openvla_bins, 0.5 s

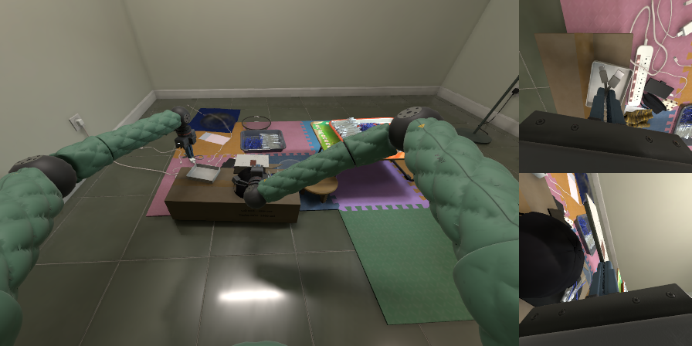R -8 -24 903, 3 -52 85, 2 -85 -52, 1. L -350 -90 1021, 0 76 66, 25 -63 73, 7. Camera 904, 0 -75 -66

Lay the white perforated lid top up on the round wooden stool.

221 134 130 131 121 122 0 153 156 146 128 128 128 9
